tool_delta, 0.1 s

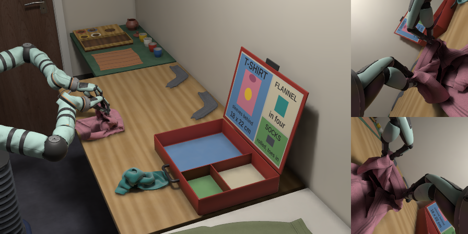R -318 995 1727, 48 86 20, 55 -47 69, 0, tips 11 42 104, 19 40 105, 3 37 105. L -363 993 1839, 48 86 20, -88 47 11, 0, tips 13 -29 105, 18 -42 105, 3 -40 106. Base. Camera 1882, -1 51 86, 100 2 0

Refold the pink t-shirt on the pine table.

R508483506491495501500t507535476i495475484m501488492 L508517506509496499501t506458475i495527483m502515490 B500500500
